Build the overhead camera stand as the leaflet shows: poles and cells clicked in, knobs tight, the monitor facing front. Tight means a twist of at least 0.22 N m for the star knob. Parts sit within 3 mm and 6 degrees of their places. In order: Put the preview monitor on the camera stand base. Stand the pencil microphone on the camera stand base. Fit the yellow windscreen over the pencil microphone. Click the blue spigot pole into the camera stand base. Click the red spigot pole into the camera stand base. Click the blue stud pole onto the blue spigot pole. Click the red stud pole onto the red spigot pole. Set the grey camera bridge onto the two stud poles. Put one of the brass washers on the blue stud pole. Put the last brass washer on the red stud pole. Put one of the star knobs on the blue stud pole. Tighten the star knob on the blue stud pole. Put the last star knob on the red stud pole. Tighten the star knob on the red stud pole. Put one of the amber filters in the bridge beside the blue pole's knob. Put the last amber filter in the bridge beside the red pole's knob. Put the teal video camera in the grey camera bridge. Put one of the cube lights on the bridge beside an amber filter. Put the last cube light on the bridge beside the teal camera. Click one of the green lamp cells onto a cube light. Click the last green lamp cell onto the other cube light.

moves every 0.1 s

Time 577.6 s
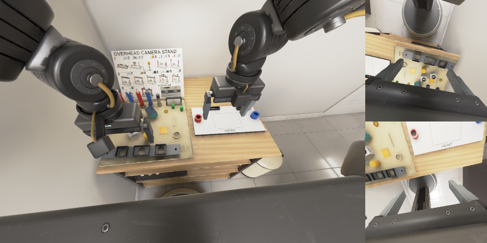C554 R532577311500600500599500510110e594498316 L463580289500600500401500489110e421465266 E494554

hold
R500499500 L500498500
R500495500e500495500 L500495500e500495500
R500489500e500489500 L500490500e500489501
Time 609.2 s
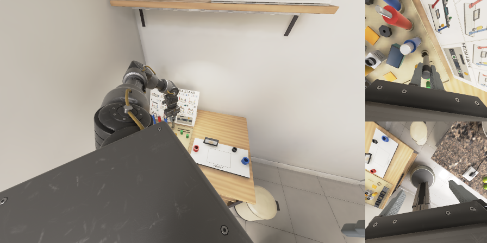C549 R585579237500600500554500416110e617499184 L481682412500600500583500555019e450570379 E558549

L545493492500514500500e529498505
L554497491500517501500
L556498490500517501500
L556497491500517500500
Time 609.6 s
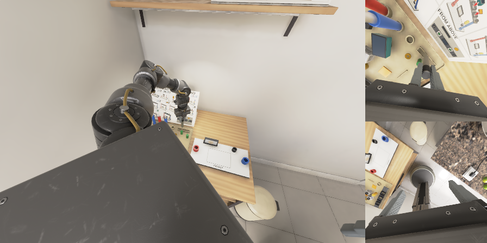C549 R585579237500600500554500416110e617500185 L501681409499600500593501536019e464571381 E558549

L554497490500517499500
L553497487500518500500
L554497485501518500500
L555497483501518500500
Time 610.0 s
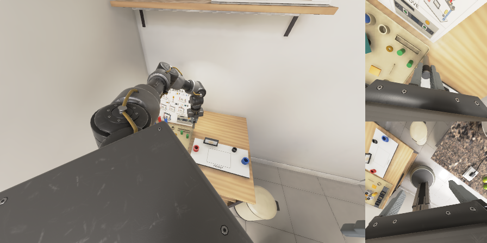C549 R585579237500600500554500416110e618500185 L524679404500600500599500511019e482573380 E558549

L553498481500518500500
L552497478500518500500
L550497475500518500500e544498487
L549497472500518500500
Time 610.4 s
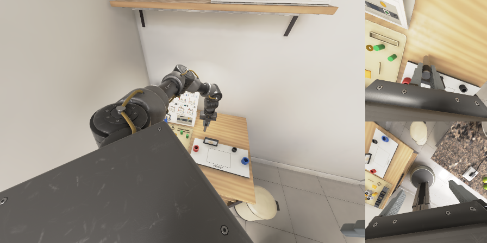C549 R585579237500600500554500416110e617500184 L545679395500600500599500485019e499573376 E558549

L547497470500517500500
L546498467500517500500
L545498466500517499500
L544497465500518499500
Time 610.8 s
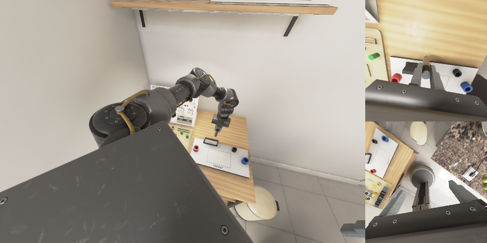C549 R585579237500600500554500416110e617500185 L564678383500600500592500462019e516574368 E558549

L543497464500518500500
L543497464500517500500
L542498465500517500500
L539498467500516500500
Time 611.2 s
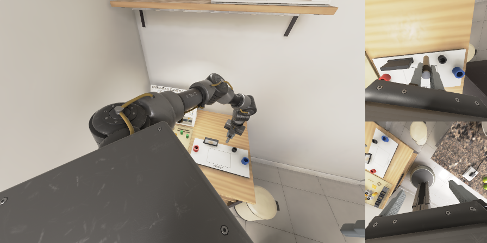C549 R585579237500600500554500416110e617500185 L582677368500600500580500440019e532574357 E558549

L534499471500514500500
L524506480501510499500
L514512489501505499500
L505510496500502500500
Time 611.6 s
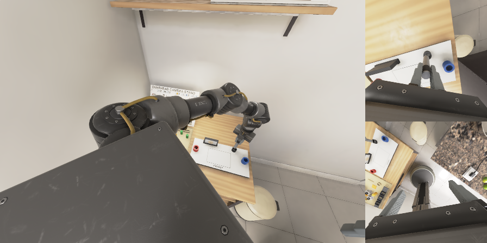C549 R585579238500600500554500416110e617500185 L593679360500600500570500429019e541577345 E558549

hold
L500500500
hold
hold
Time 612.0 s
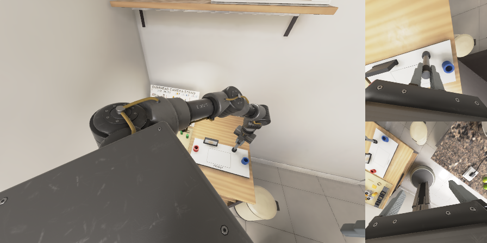C549 R585579237500600500554500416110e617500185 L594680359500600500570500428019e543579343 E558549

L500505501
L501511501
L500515501499500500500
L500514500
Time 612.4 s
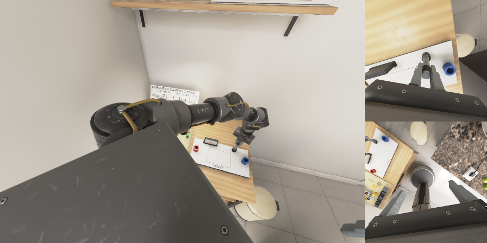C549 R585579237500600500554500416110e617500185 L594685359500600499570499428019e544582340 E558549

L500514500
L500512499
L500507500
hold
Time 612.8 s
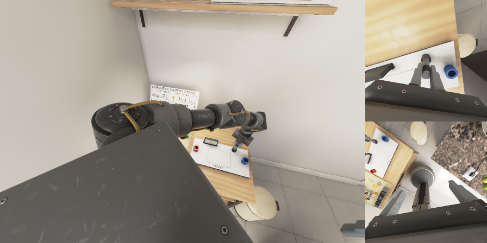C549 R585579238500600500554500416110e617500185 L594688359500600499570500428019e545588335 E558549

hold
hold
L500501500500500500515
hold
hold
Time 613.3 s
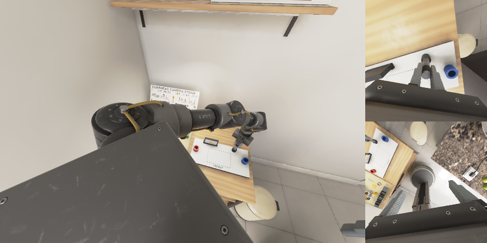C549 R585579238500600500554500416110e617500185 L594689359500600499570500428027e545588334 E558549

hold
hold
hold
L500497500
L500485500
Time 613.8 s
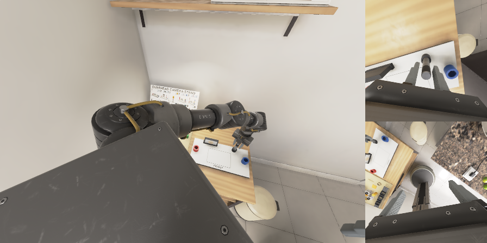C549 R585579238500600500554500416110e617500185 L594688359500600499570500428034e545587335 E558549

L500472500
L500468501
L498474500500500500526
L494482500
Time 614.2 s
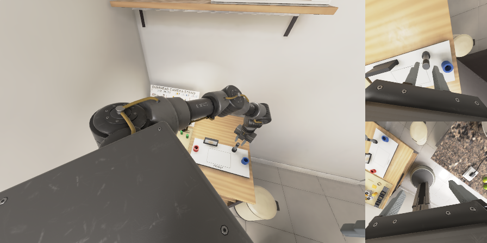C549 R585579237500600500554500416110e617500185 L594677359500600500570500428038e542577345 E558549

L487488500
L472496500e477485532
L457502499e463489540
L446505499e457494541
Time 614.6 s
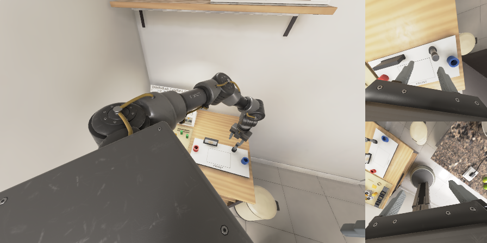C549 R585579238500600500554500416110e617500185 L583675359500600500570500428060e532571357 E558549

L442505500
L441505500
L442506498
L443506498
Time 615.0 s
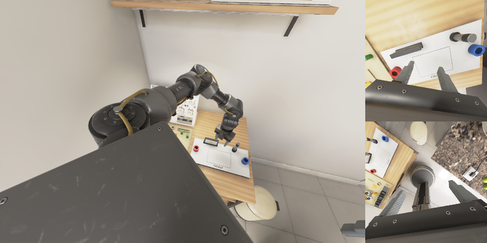C549 R585579237500600500554500416110e618500184 L560677359500600500570500428060e513570371 E558549

L443506499
L442506500
L441506500
L441506499e454499512
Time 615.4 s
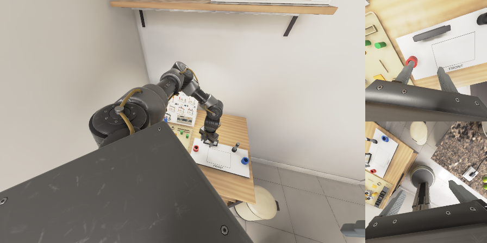C549 R585579237500600500554500416110e617500185 L536680359500600500570500428060e493571379 E558549

L442506499500499500500e453497510
L442506499
L443506499
L442506499
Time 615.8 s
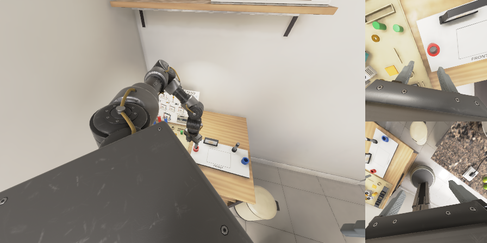C549 R585579238500600500554500416110e617500185 L512682358500600500570500429060e473571382 E558549

L442506500e441502498
L441506500
L441506500
L442505499
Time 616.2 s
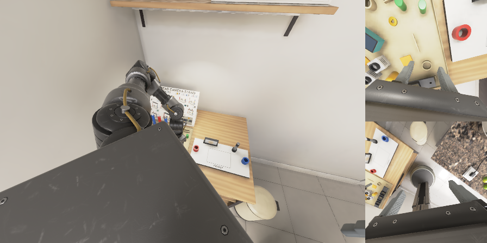C549 R585579237500600500554500416110e617500184 L488685358500600500570500429060e450570379 E558549

L442505499
L442505499
L442506499
L446506500500499500500
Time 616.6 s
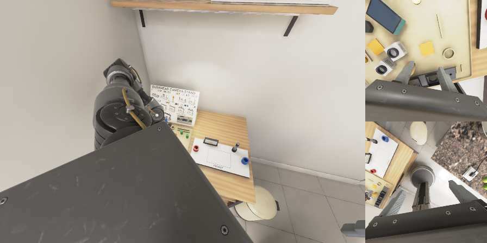C549 R585579238500600500554500416110e617500185 L464687357500600500570500429060e431566374 E558549

L452506500
L465510500
L480514500
L492511500
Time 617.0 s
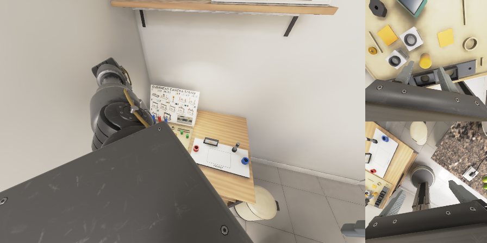C549 R585579238500600500554500416110e618500185 L450691357500600500571500429060e425564371 E558549

hold
hold
hold
L501512499
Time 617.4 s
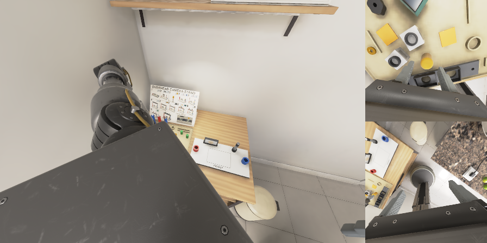C549 R585579237500600500554500416110e617500185 L449692357500600500571500429060e425565371 E558549

L502523499e513520503
L502527500e513523502
L500525500e512521501
L500522500e512519501
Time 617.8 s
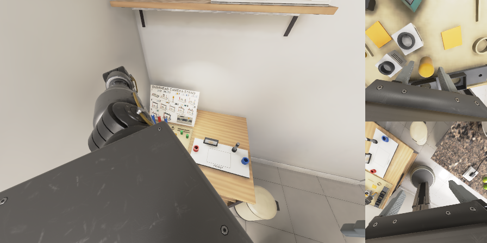C549 R585579237500600500554500416110e617500184 L449702357500600500571500429060e431574372 E558549

L500518499e509516500
L500511499
hold
hold
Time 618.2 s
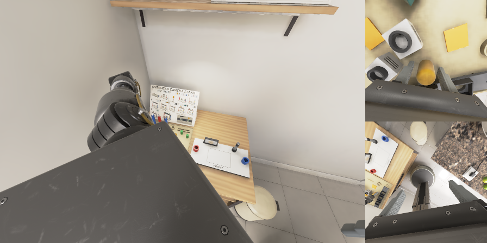C549 R585579238500600500554500416110e617500185 L449707357500600500571500429060e433578373 E558549

L500499500501500500476
hold
L499500500500500500500
L500500500
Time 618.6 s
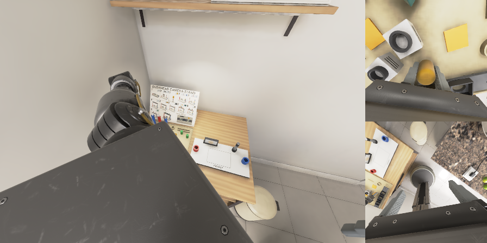C549 R585579237500600500554500416110e617500185 L449707357500600500571500429037e433578372 E558549

L500499500
L500493500
L500487500
L500489500
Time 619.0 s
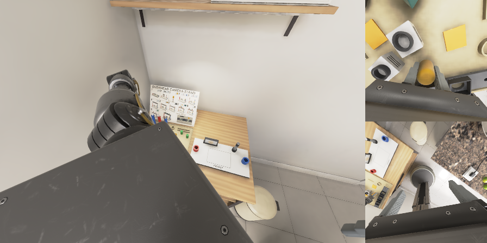C549 R585579237500600500554500416110e617500184 L449704357500600500571500429036e432575372 E558549

hold
hold
hold
L509491500500503500500
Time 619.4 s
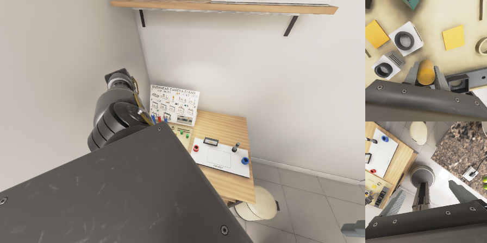C549 R585579238500600500554500416110e617500185 L449703357500600500571500429036e431575372 E558549

L520483500500507500500
L535482500500512500500
L548486500500517500500
L555489500500519500500
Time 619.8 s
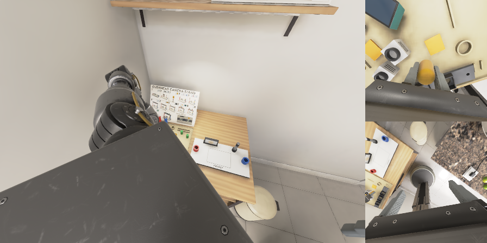C549 R585579238500600500554500416110e618500185 L462697358500600500558500419036e434573374 E558549

L557489500500520500500
L557489501500520500500e539508510
L557489501500520501500
L558489500500520501500
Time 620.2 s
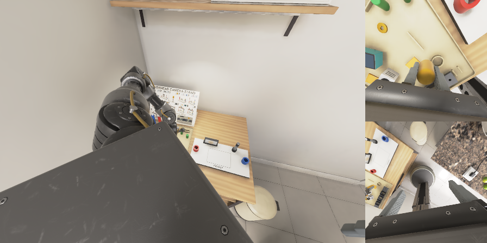C549 R585579237500600500554500416110e617500184 L486693358500600500533500406036e448576378 E558549

L558489499500520500500
L557489500500519500500
L557489501500519500500
L557489500500520500500
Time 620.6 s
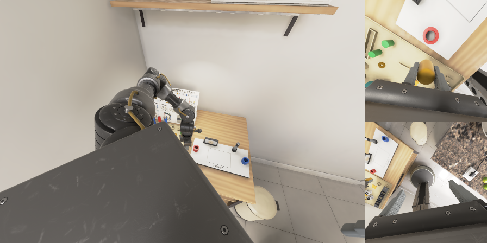C549 R585579238500600500554500416110e617500185 L509688358500600500506500400036e467578380 E558549

L557489500500520500500
L557489500500520500500e551495496
L557489500500520500500
L557489500501520500500
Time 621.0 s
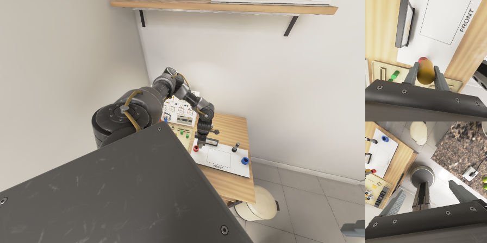C549 R585579238500600500554500416110e617500185 L532684358500600499477500403036e488577378 E558549

L557489500501520500500
L557489500500519500500
L557489500500519500500
L557488500500520500500
